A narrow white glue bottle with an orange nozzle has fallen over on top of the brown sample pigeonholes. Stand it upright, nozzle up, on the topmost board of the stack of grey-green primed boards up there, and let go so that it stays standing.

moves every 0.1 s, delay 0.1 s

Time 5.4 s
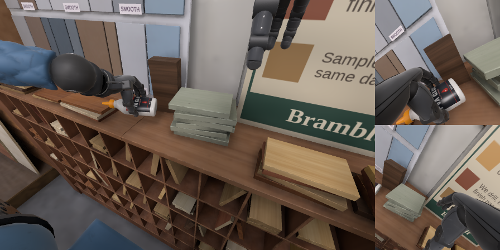C539 R528518314500600500543500590096t517487622i529606624m506607625r482607621e584485251 L462569362516595528489530405058t517491624i527416624m506416624r484416621e383510292

L506477495512514507500
L507478496512513506500
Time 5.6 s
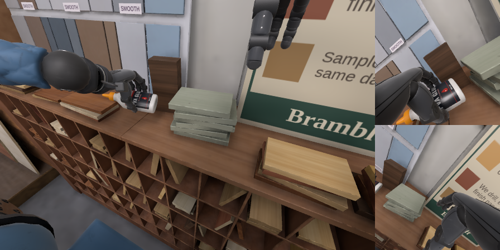C539 R528518314500600500543500590096t517487622i529606624m506607625r482607621e584485251 L463565362514593534481536409058t517491624i527416624m506416624r484416621e382509290

L507479496512513506500
L507480496512513506500
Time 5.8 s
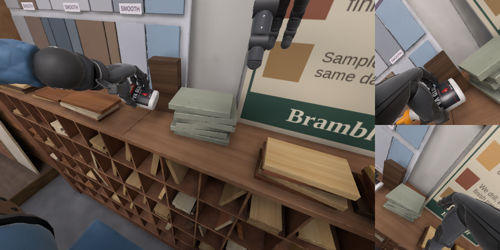C539 R528518314500600500543500590096t517487622i529606624m506607625r482607621e584485251 L464561362514590541470543415058t517491624i527416624m506416624r484416621e381509288

L508480496512513507500
L510480496513514507500e499497493
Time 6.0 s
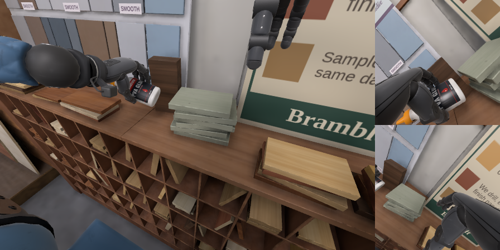C539 R528518314500600500543500590096t517487622i529606624m506607625r482607621e584485251 L465556362514587547460549423058t517491624i527416624m506416624r484416621e380509286

L510480496513514506500
L511481496512513506500
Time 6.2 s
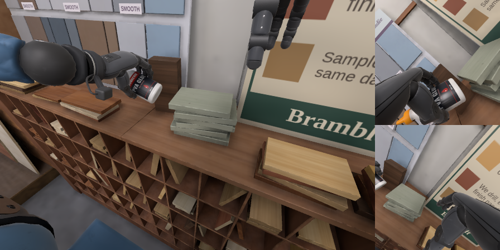C539 R528518314500600500543500590096t517487622i529606624m506607625r482607621e584485251 L468552362515583554449553432058t517491624i527416624m506416624r484416621e380509284

L512482496512513506500
L513483496512513506500
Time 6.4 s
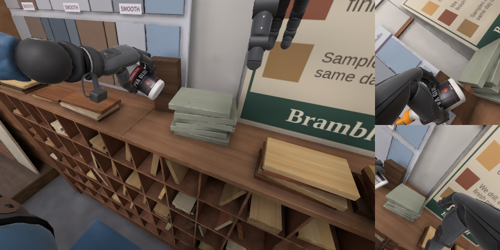C539 R528518314500600500543500590096t517487622i529606624m506607625r482607621e584485251 L470548361517578560440556443058t517491624i527416624m506416624r484416621e379509283

L513483496512513506500
L514484495512514506500
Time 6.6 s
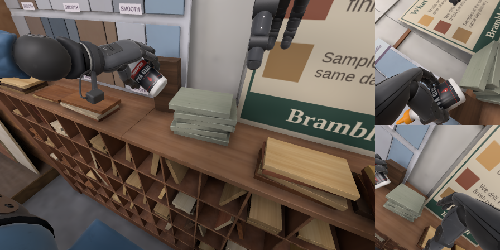C539 R528518314500600500543500590096t517487622i529606624m506607625r482607621e584485251 L473545361519573565432558455058t517491624i527416624m506416624r484416621e379509283

L516486495513514506500
L517487496513513506500
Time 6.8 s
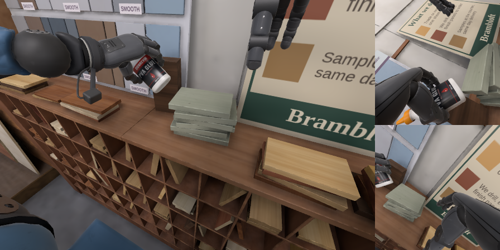C539 R528518314500600500543500590096t517487622i529606624m506607625r482607621e584485251 L476542361523568569425558468058t517491624i527416624m506416624r484416621e379509283

L517488496512513507500
L517490496512513507500
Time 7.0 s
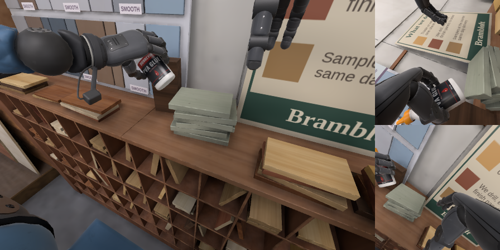C539 R528518314500600500543500590096t517487622i529606624m506607625r482607621e584485251 L479539360527562573420557481058t517491624i527416624m506416624r484416621e379511285

L518491495512514506500
L519493495512514506500
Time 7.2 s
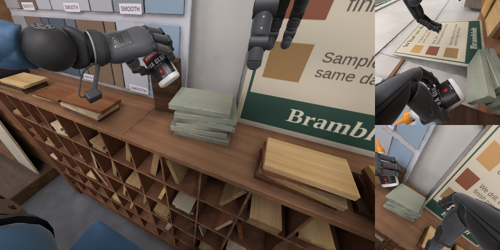C539 R528518314500600500543500590096t517487622i529606624m506607625r482607621e584485251 L483537360531557576416553494058t517491624i527416624m506416624r484416621e380511287

L519494496513513506500
L519495496513513506500
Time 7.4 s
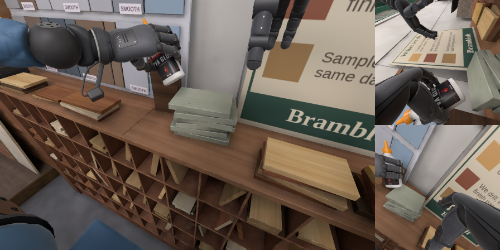C539 R528518314500600500543500590096t517487622i529606624m506607625r482607621e584485251 L487536359537552577413549508058t517491624i527416624m506416624r484416621e381512290

L519497496512514506500
L520499496512514506500
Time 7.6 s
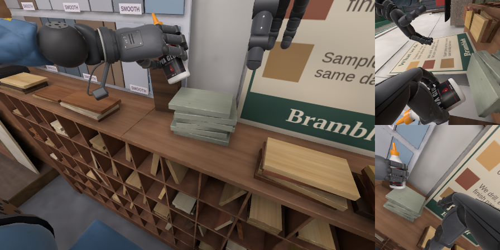C539 R528518314500600500543500590096t517487622i529606624m506607625r482607621e584485251 L493535359544545578413542525058t517491624i527416624m506416624r484416621e383514296

L520501496512513506500
L519502496512513506500
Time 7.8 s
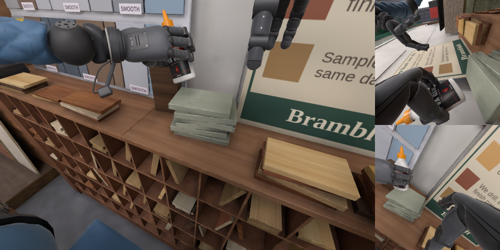C539 R528518314500600500543500590096t517487622i529606624m506607625r482607621e584485251 L496535359548542577414537534058t517491624i527416624m506416624r484416621e383514298

L519503496513514506500
L518506496513514506500
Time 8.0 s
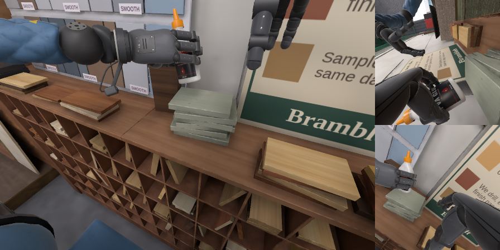C539 R528518314500600500543500590096t517487622i529606624m506607625r482607621e584485251 L501535358554537576416529546058t517491624i527416624m506416624r484416621e385515302

L517508497512513506500
L516510497512513506500
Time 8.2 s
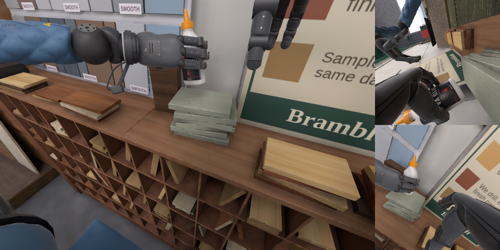C539 R528518314500600500543500590096t517487622i529606624m506607625r482607621e584485251 L505537358560533573420520557058t517491624i527416624m506416624r484416621e388517306

L515511497512513506500
L513513497510511505500
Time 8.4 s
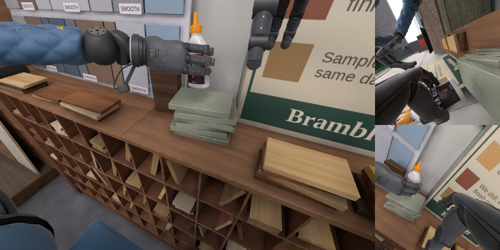C539 R528518314500600500543500590096t517487622i529606624m506607625r482607621e584485251 L509539357566529570425511566058t517491624i527416624m506416624r484416621e390519310

L511513497507508504500
L506508497504504502500
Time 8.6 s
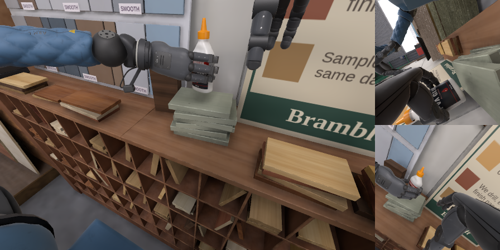C539 R528518314500600500543500590096t517487622i529606624m506607625r482607621e584485251 L512542357571527566431503573058t517491624i527416624m506416624r484416621e393520313

L502501497
hold
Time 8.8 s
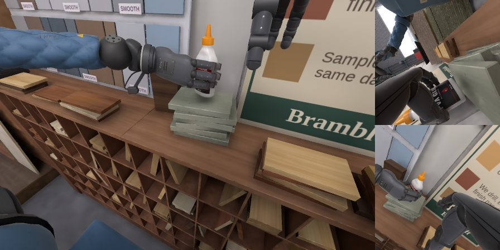C539 R528518313500600500543500590096t517487622i529606624m506607625r482607621e584485251 L513545357572526564434499575058t517491624i527416624m506416624r484416621e394521315

hold
hold
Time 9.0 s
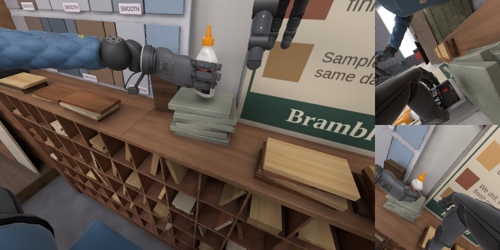C539 R528518313500600500543500590096t517487622i529606624m506607625r482607621e584485251 L513545357572525564434499575058t517491624i527416624m506416624r484416621e394521315

L501500498
L501502498
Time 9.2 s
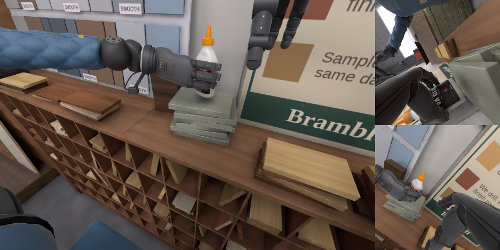C539 R528518313500600500543500590096t517487622i529606624m506607625r482607621e584485251 L513545357572526564434499575058t517491624i527416624m506416624r484416621e394521315

L501503498
L500503498
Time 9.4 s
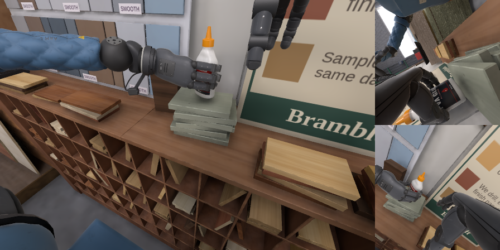C539 R528518314500600500543500590096t517487622i529606624m506607625r482607621e584485251 L513546357572526564434499575058t517491624i527416624m506416624r484416621e394521315

L500504498
L500504498
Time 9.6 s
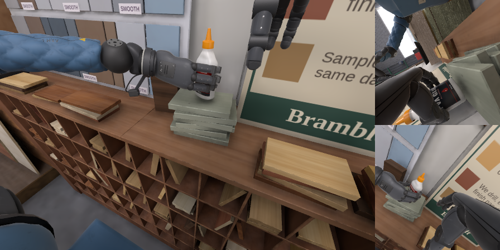C539 R528518314500600500543500590096t517487622i529606624m506607625r482607621e584485251 L513547357572526564434499575058t517491624i527416624m506416624r484416621e394522315

L500503498
L501503498
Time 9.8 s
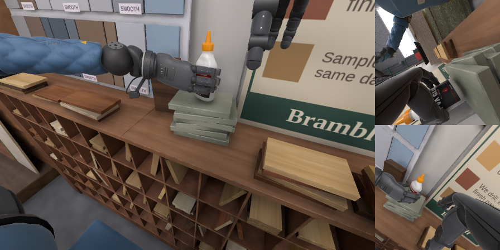C539 R528518313500600500543500590096t517487622i529606624m506607625r482607621e584485251 L513548357572526564434499575058t517491624i527416624m506416624r484416621e394523316

L501503497
L500503497
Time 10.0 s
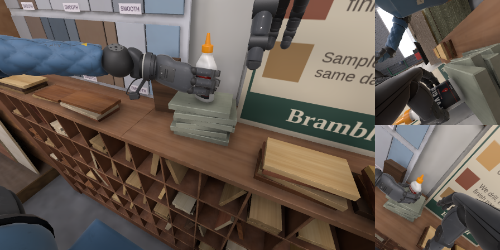C539 R528518313500600500543500590096t517487622i529606624m506607625r482607621e584485251 L513549357572526564434499575058t517491624i527416624m506416624r484416621e394524316

L500504498
L501498498
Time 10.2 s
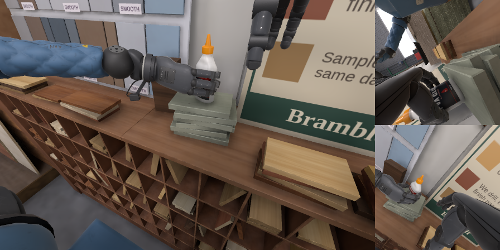C539 R528518314500600500543500590096t517487622i529606624m506607625r482607621e584485251 L513550357572525564434499575058t516491624i527416624m506416624r484416621e393524316

hold
hold
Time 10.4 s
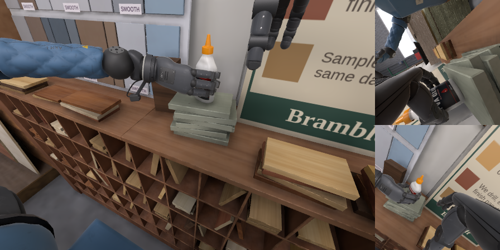C539 R528518314500600500543500590096t517487622i529606624m506607625r482607621e584485251 L513550357572525564434499575058t516491624i527416624m506416624r484416621e393524316

hold
L500498498
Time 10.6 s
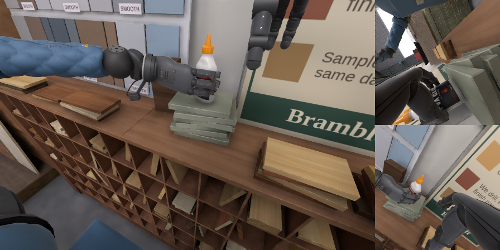C539 R528518314500600500543500590096t517487622i529606624m506607625r482607621e584485251 L513550357572525564434499575058t516491624i527416624m506416624r484416621e394524316

hold
Lt501489500i500506500m500504500r500502500
Lt500498500i500501500m500501500r500501500
Lt500501500i500499500m500499500r500499500
Lt500501500i500498500m500498500r500498500
Lt500501500i500498500m500498500r500497500
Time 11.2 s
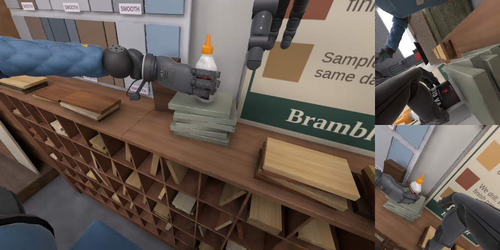C539 R528518314500600500543500590096t517487622i529606624m506607625r482607621e584485251 L513550357572526564434499575062t517493624i527415624m506415625r484415621e393524316

L501499498t500502500i500497500m500497500r500497500
Lt500507500i501493500m500493500r499493500
Lt500511500i501489500m500489500r499489500
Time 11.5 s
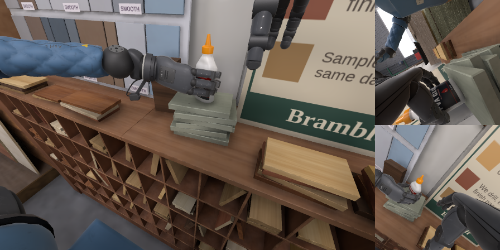C539 R528518314500600500543500590096t517487622i529606624m506607625r482607621e584485251 L513550357572526564434499575066t516495624i527413624m506412625r484413621e394524316

Lt500509500
hold
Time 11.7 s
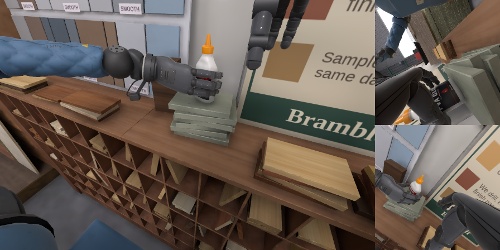C539 R528518314500600500543500590096t517487622i529606624m506607625r482607621e584485251 L513550357572526564434499575083t516504624i528404625m506404625r483404621e394524316

hold
Lr500499500
L498497496
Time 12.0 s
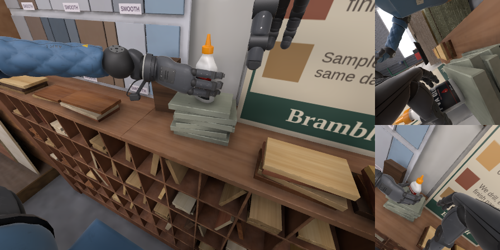C539 R528518314500600500543500590096t517487622i529606624m506607625r482607621e584485251 L513550357572526564434499575086t516505624i528403625m506402625r483403621e394524316

L492495491
L485492485
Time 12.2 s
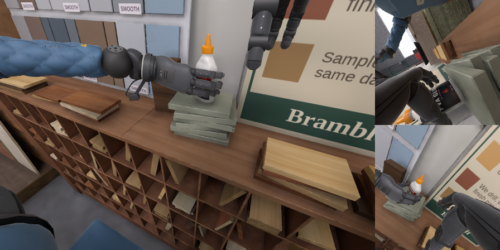C539 R528518314500600500543500590096t517487622i529606624m506607625r482607621e584485251 L512549356572526564434499575086t516505624i528403624m506402625r483402621e393524315

L478488481
L474485479
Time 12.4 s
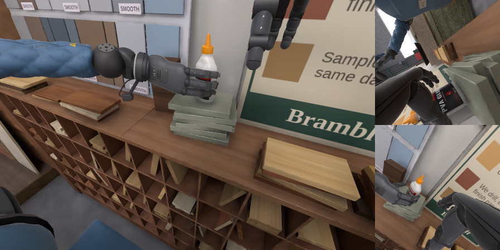C539 R528518313500600500543500590096t517487622i529606624m506607625r482607621e584485251 L507547352572525564434499575086t516505624i528403624m506402625r483402621e387524309

L473483481
L475483485e480515478
